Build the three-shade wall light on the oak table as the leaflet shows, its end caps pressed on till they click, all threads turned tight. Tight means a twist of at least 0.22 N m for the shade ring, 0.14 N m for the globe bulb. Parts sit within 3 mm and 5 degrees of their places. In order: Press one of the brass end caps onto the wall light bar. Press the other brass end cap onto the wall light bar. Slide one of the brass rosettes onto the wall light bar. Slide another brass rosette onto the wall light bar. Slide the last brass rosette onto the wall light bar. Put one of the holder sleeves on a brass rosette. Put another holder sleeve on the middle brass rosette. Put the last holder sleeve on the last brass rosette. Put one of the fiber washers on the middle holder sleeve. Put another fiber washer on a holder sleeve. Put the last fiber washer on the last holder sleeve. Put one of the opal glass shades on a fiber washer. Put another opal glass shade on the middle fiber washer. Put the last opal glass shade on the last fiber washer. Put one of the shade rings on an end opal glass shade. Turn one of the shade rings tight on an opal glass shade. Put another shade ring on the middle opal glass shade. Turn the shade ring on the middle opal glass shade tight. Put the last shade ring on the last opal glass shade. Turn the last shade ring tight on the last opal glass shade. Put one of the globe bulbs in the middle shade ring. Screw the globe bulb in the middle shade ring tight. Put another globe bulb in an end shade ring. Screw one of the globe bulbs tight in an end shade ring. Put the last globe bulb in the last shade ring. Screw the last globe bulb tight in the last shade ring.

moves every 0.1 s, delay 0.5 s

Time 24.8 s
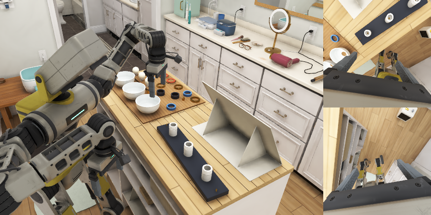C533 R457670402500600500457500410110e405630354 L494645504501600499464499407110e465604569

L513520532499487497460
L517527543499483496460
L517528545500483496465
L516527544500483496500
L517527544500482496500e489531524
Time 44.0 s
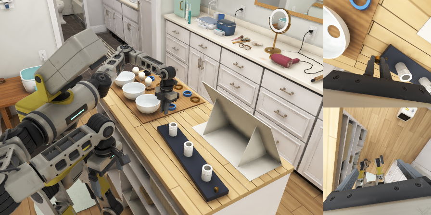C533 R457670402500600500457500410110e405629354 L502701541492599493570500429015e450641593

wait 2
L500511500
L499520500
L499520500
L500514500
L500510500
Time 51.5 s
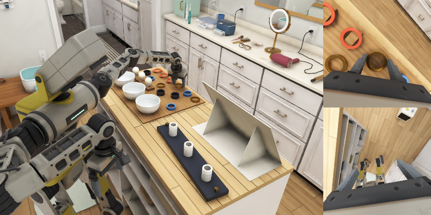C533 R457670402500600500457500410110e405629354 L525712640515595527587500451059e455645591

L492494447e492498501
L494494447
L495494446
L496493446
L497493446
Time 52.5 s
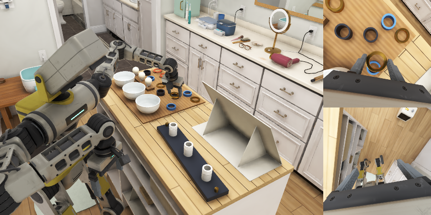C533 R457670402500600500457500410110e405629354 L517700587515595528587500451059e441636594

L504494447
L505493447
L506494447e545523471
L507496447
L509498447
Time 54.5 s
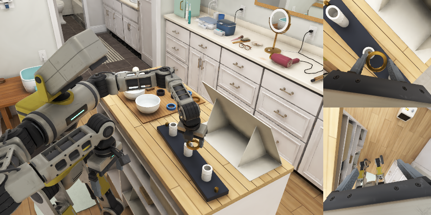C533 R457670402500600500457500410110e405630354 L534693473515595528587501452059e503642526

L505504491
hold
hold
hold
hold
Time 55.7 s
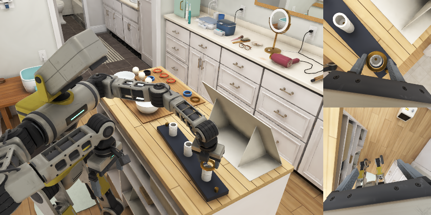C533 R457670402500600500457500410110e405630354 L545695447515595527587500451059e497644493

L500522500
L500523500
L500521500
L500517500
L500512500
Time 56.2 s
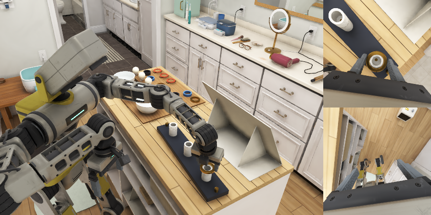C533 R457670402500600500457500410110e405630354 L544699447515595527587500451059e497646493

L500507500
hold
hold
L500501500500500500510
hold
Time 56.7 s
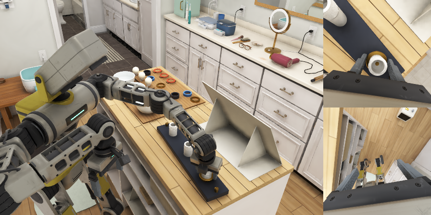C533 R457670402500600500457500410110e405630354 L544711447515595527587500451059e497652492

hold
hold
hold
hold
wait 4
L500489500
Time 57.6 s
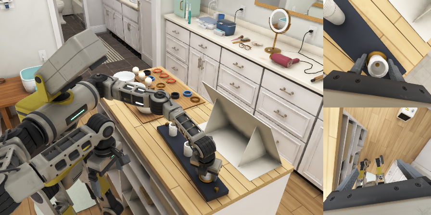C533 R457670402500600500457500410110e405630354 L544712447515595527587500451067e497653492

L500476500
L499464501
L497461504500500500509
L490469514499499501500
L481481526
L475492537499498501500
L471498543499497501500
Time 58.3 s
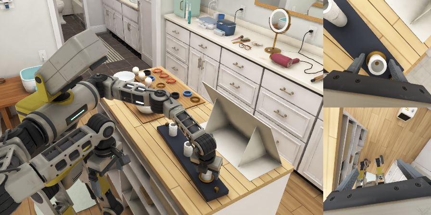C533 R457670402500600500457500410110e405630354 L544708447515595527587500451069e497650492

L471500546499497501500e503496559
L472501547499498502500e498491556
L474501548499497502500
L475501549498497502500
L478501550498497502500
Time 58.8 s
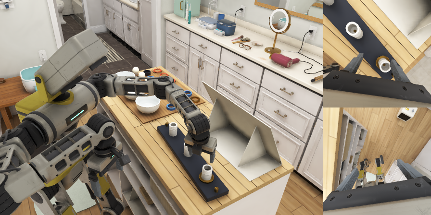C533 R457670402500600500457500410110e405630354 L537694457515595526588500452078e502643510

L480501551499497502500
L483501551499497501500
L485501552499497501500
L488501553498497502500
L491501554498497502500
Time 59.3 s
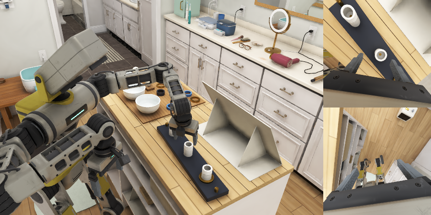C533 R457670402500600500457500410110e405630354 L523694483512596524590499456078e500641540

L495502554499497501500
L498504553499498501500
L501507552499498501500
L504508552499497501500
L508509552498497501500
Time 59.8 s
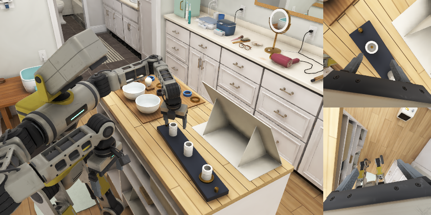C533 R457670402500600500457500410110e405630354 L514694511509597521592499461078e487644568

L512509552498497501500
L515509551499497501500
L518509549499497500500
L521509548499498500500
L523509547498498500500
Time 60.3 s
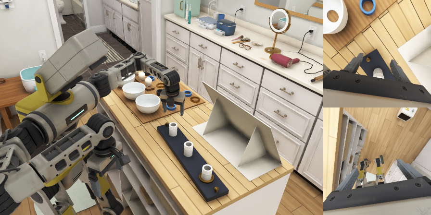C533 R457670402500600500457500410110e405630354 L513697540507598518594500466078e466648587

L526510546498497500500
L528509544499497500500
L530509542499498500500
L532509541499498500500
L532510538499498500500
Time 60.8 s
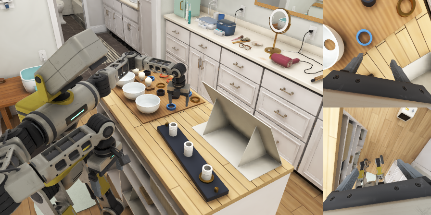C533 R457670402500600500457500410110e405630354 L522702567504599515596500470078e455650591

L530509532
L524507523500499500500e529499480
L517505515e523499483
L510503507e512499490
hold
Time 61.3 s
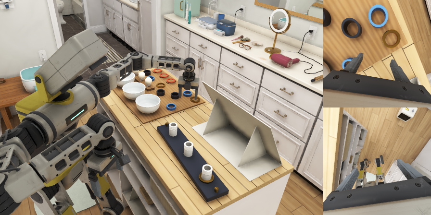C533 R457670402500600500457500410110e405629354 L537707591502599511597500475078e464649588

hold
hold
hold
hold
hold
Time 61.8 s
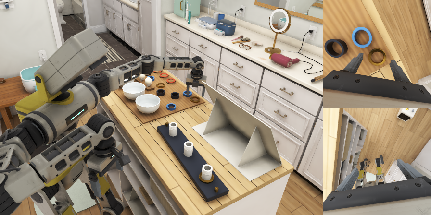C533 R457670402500600500457500410110e405629354 L548710603502599510597501477078e478649578

L501500500
hold
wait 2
L500507499
L500514499
L499516500
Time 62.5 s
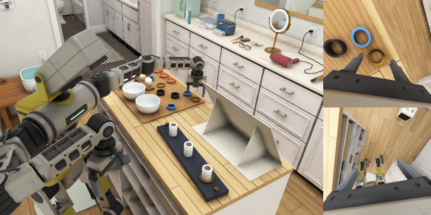C533 R457670402500600500457500410110e405629354 L548710603502599511597500477078e478649578

L500514500
L500508500
hold
hold
L500500500500500500470
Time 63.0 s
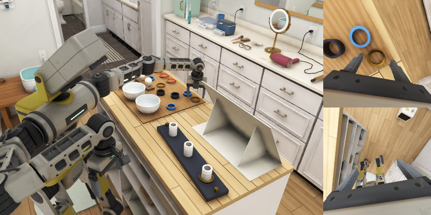C533 R457670402500600500457500410110e405629354 L548713603502599511597501477078e478650577

hold
hold
hold
hold
hold
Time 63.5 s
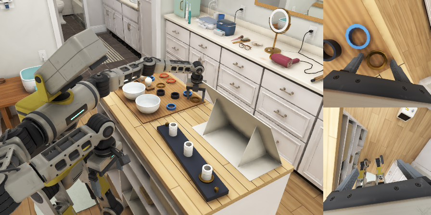C533 R457670402500600500457500410110e405629354 L548717603502599511597500477078e479651577

L498489498
L494479494
L484478483
L475481473
L469485466
L467487460499499500500
L468489456
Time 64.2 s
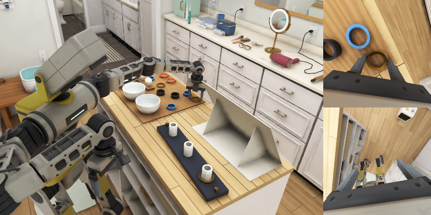C533 R457670402500600500457500410110e405629354 L548716603502599511597501476059e478651578

L470489455
L472490453
L474490451
L478489450
L481489449
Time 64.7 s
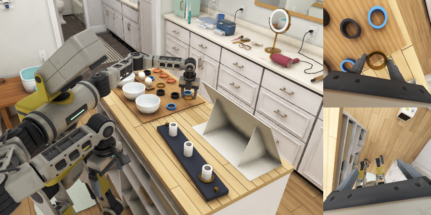C533 R457670402500600500457500410110e405629354 L535706588503599511597500477059e461649589

L485490447
L489489446
L493490446
L496492445
Re500501500 L500495445e537494475
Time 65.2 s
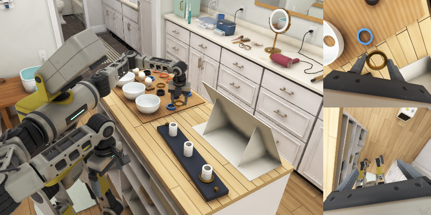C533 R457670402500600500457500410110e405629354 L521700562503599511597499477059e456649591

L503498445e538492470
L508499446
L510500446
L514500446
L516500447
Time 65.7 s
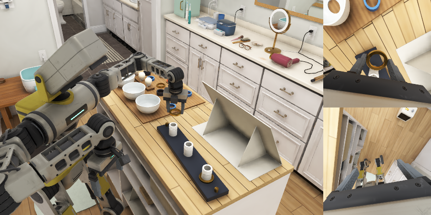C533 R457670402500600500457500410110e405629354 L515695533503599511597500477059e470648584

L517500451
L518500456
L516502466
L512504477
L506504489
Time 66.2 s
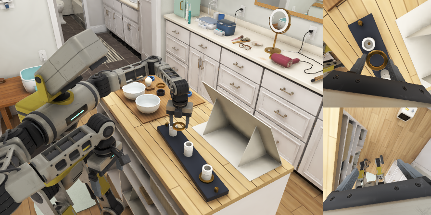C533 R457670402500600500457500410110e405630354 L519694504502599511597500477059e490645564

L502501497
hold
L500499500
hold
hold
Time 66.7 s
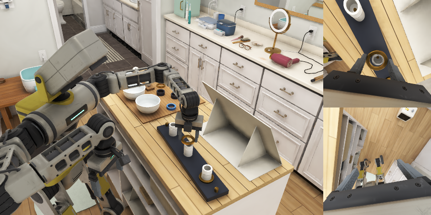C533 R457670402500600500457500410110e405630354 L528695482502599511597500477059e500644544

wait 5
L499504500
L499508501
L499510501
L500511500
L500517500e500502500
L500523500e500506501
L500523500e500509501
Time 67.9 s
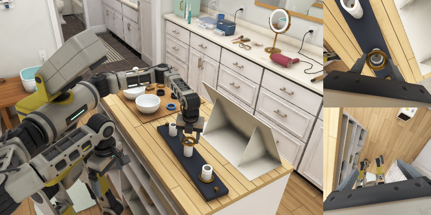C533 R457670402500600500457500410110e405630354 L528696481502599510597500477059e500645543

L500521500e500508500
L500517500
L500513500
L500507500
hold
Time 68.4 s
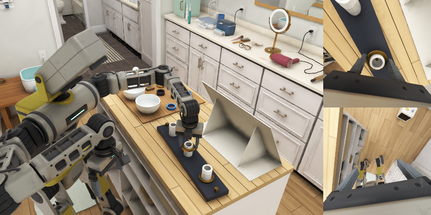C533 R457670402500600500457500410110e405629354 L528705482503599510597500477059e500647543

hold
L500500500500501500510
hold
L500500500500500500500
hold
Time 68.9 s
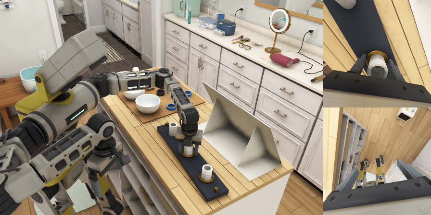C533 R457670402500600500457500410110e405630354 L528713482502599510597500477059e500651543

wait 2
L500489500
L500476500
L499463502
L498459506500500500509
L494469519
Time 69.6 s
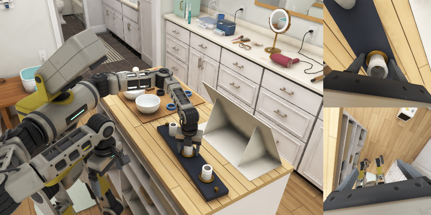C533 R457670402500600500457500410110e405630354 L528713482502599510597500477069e500651543

L490483534
L487493546499500501500
L486498551
L485500553499500500500
L485500553
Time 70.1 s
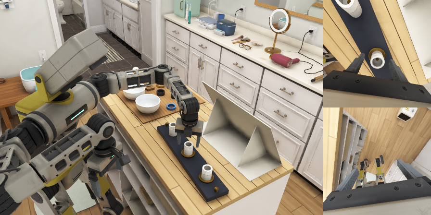C533 R457670402500600500457500410110e405630354 L527699483503599510597500477079e499645544

L486500554499500501500
L487501554
L487501554
L487500554500500501500
L487500554499500501500
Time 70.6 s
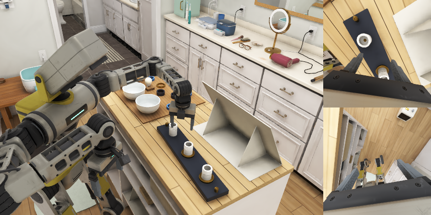C533 R457670402500600500457500410110e405630354 L521694507503600508597499477078e488645567

L488500554
L489500554e458508515
L489500554500499500500e460508512
L489500554499499500500e465508508
L490500554e467507506
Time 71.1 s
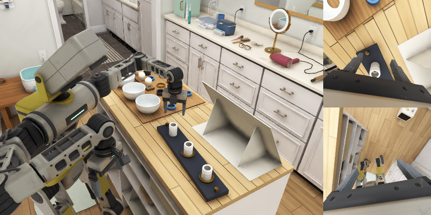C533 R457670402500600500457500410110e405630354 L513694536502600507597500477078e465648587

L490500554499500501500
L491500554
L491500555
L491500555500500500500
L492499555
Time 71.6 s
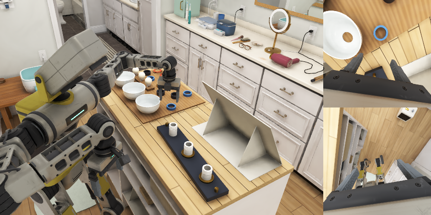C533 R457670402500600500457500410110e405630354 L507694566502600505597500477078e443652595

L493500555499500500500
L493500555
L494500555
L495500555500500500500
L496501554
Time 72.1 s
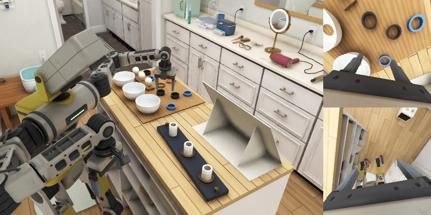C533 R457670402500600500457500410110e405630354 L502694596501600503597500477078e431653596

L496505550500501500500
L497511544
L499515530
L500515515
L501509506
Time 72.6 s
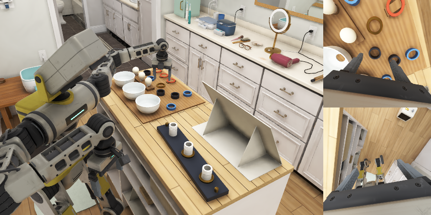C533 R457670402500600500457500410110e405630354 L498694626500600501597500477078e433650596

L501503502
hold
hold
hold
hold
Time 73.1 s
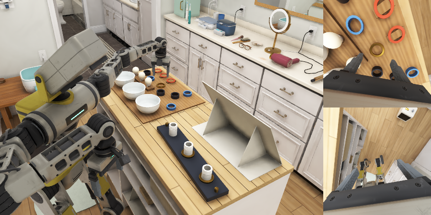C533 R457670402500600500457500410110e405630354 L496700645500600500597500476078e445649595

hold
hold
L501501500
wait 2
L500500499
hold
L500502500
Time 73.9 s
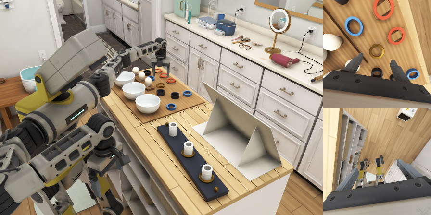C533 R457670402500600500457500410110e405630354 L496701646500600501597500477078e445649595

L499510500
L499520499
L499525500
L499526501e503509500
L500525500e504510500
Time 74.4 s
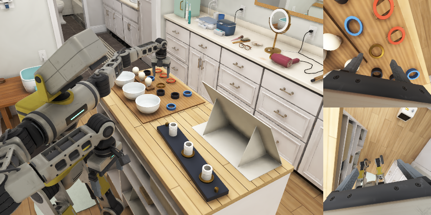C533 R457670402500600500457500410110e405630354 L497701646500600501597500477078e445649595

L500521500
L500512500
L500504500
hold
L500500500500500500470
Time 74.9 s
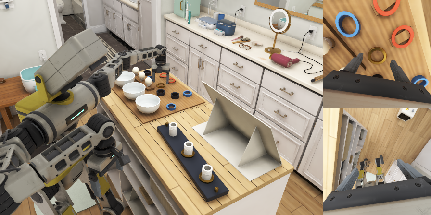C533 R457670402500600500457500410110e405630354 L496713646500600500597500477078e445652595

hold
hold
hold
hold
hold
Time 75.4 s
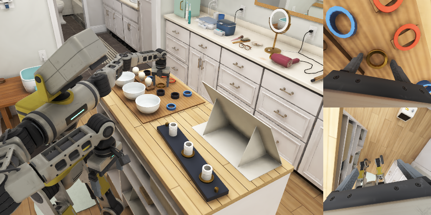C533 R457670402500600500457500410110e405629354 L496717646500600501597500477078e446653594

L500488499
L501477495499500500500
L502471484
L503471471
L504478459e472499504
L506487450e475503502
L507491446
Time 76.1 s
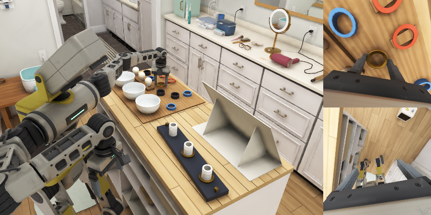C533 R457670402500600500457500410110e405629354 L496714645500600500597500477059e445653594

L507492445
L507492445
L507492445e499502500
L507493444e503502500
L507493444e507500500
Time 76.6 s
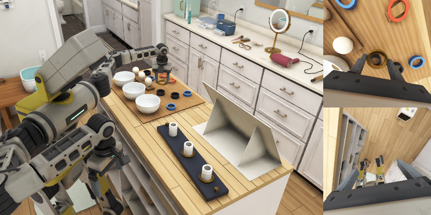C533 R457670402500600500457500410110e405630354 L499703625500600501597500477059e433651596

L507494444e513501499
L507496445
L508497445
L507498445
L507497444
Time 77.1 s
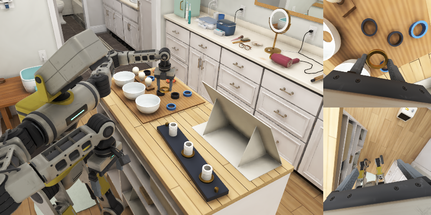C533 R457670402500600500457500410110e405630354 L502698596500600501597500477059e430651596

L507497445
L507497445
L507497445
L507497446500500500500
L507497446
